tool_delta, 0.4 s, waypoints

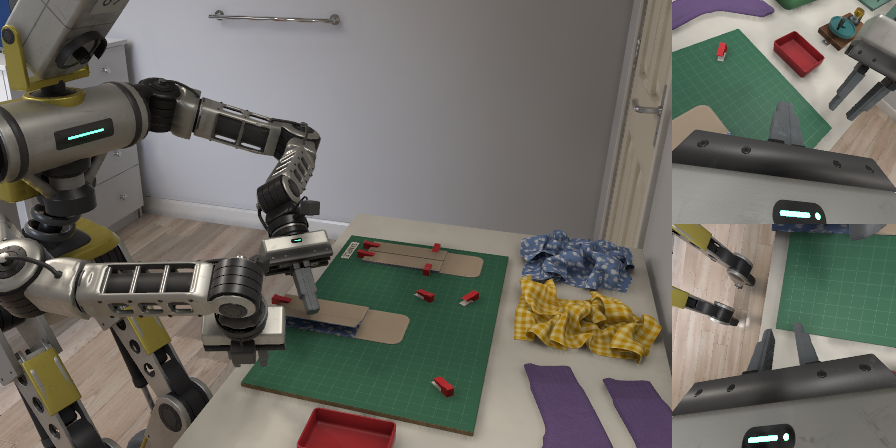R -128 571 822, -2 86 52, 100 0 4, 28. L -38 532 909, 29 62 -73, -93 0 -37, 0. Base. Camera 638, 0 39 92, 100 0 0

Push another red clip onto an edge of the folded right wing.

L501501500501500499500 B507500513
